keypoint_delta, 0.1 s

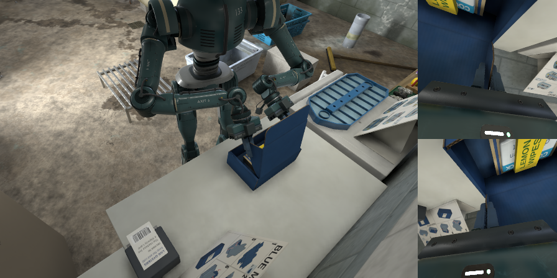R 177 655 487, 32 77 -56, 88 -1 48, 3. L 355 647 607, 59 47 -66, 74 2 67, 12. Base. Camera 802, 3 77 64, 100 -4 0

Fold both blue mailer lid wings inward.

R505508508489495489499495490 L490509498508490501517489505 B500500500
